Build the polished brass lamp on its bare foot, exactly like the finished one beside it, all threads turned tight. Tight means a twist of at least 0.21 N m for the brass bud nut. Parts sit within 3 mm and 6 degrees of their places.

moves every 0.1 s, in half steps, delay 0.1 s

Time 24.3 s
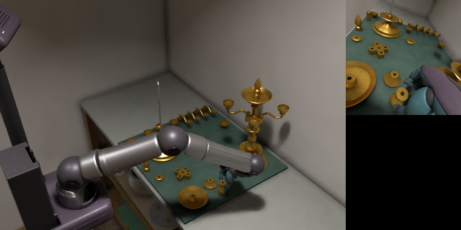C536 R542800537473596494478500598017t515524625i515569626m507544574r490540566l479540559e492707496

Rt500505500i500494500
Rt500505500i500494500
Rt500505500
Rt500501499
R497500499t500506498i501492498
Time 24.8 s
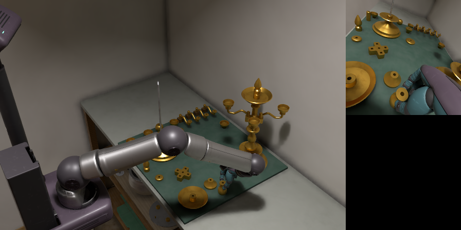C536 R542800537473596494478500598009t515530625i515563626m507544574r490540566l479540559e492707496

Rt501511497i502486496m500500497r500500497l500500497
Rt502515496i503483494
Rm500500497r500500497
Rm500500497r500500497l501500498
Ri502485495m500500497l501501498
Rm500500497r500500497l501501498
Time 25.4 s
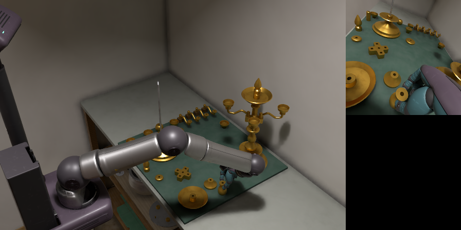C536 R542800537473596494478500598007t515531624i516561626m507544569r490540561l479540556e492707496

Rm500500497r500500497l500500498
hold
R497498499m500500497r500501498l500500498
R497494499
R497490499500500500500
R498476501m500501498r499501499l500501499
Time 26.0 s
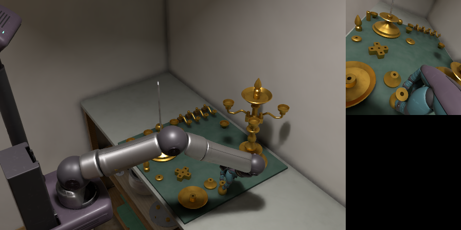C536 R542800537473596494478500598007t515531624i515561626m507544565r491541558l479540552e492707496

R498462505
R493444517
R489432534500502500500r500501499l500501499
R478432559e477456531
R466442582500504500500
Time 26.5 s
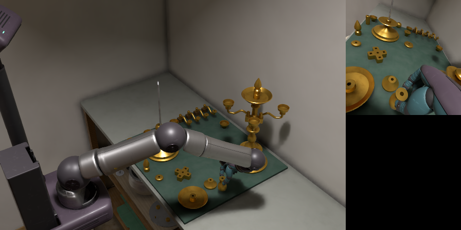C536 R542793539473596494478500598007t515531624i515561626m507545563r490542557l478542551e490702497

R450460603
R435480616
R430500618
R433518609500498500500
R445534590
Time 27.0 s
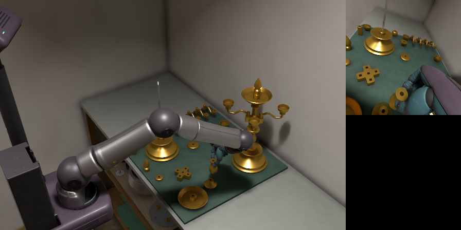C536 R533786558473596494480500598007t515531624i515561626m507545563r490542556l478542551e485694505

R458546568
R472548542500498500500
R484542521
R492526507
hold
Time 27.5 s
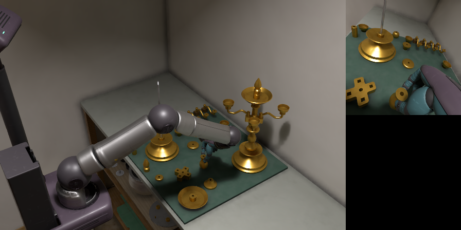C536 R525795572473596494479500598007t515531624i515561626m507545563r490542556l478542551e485697512

hold
hold
R499498498
hold
R499498498
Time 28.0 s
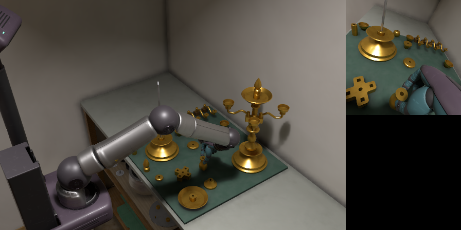C536 R524797572473596494478500598007t515531624i515561626m507545563r490542556l478542551e485698512

R499504498501500502500
R499512498501500504500
R499516498
R500516500501500504500
R500510500
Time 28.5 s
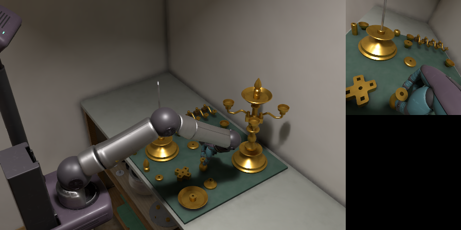C536 R525799572471596494478500598007t515531624i515561626m507545563r490542556l478542551e486700512

hold
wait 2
R497500499t501511497i502489497
Rt500504499i500496499
Rt500499500i500501500
Rt500497500i500503500
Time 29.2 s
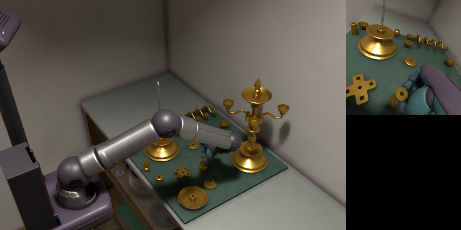C536 R525800572471595494478499598008t515530624i515561626m507545563r490542556l478542551e487701512

Rt500495500i499505500
Rt501484499i500517499m500498503r500500503l500498503
Rt501476499i500523499m500499503r500499504l500499503
Rt500483500m499499509r500498507l501498506
Rt499492500i500509500m499499507r500500504l500499504
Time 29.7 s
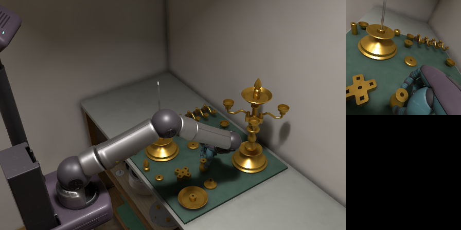C536 R525800572471595494478499598032t516514624i515578625m507544565r490542559l478541553e487701512

Rm500500506r500500503l500500503
Rm500500503r500500502l500500502
hold
R499496498t500501500r500500502
R504482499r500500502l501500501
R510464499r500499501
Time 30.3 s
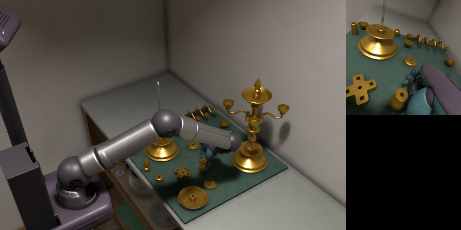C536 R525800572471595494478499598044t515506624i515587625m506543574r490541565l478540558e487701512

R513446489499496498500r500499501l500499501
R515436476501490497500
R509442454501482496500e492474488
R504454435501476496500
R502470429501472496500
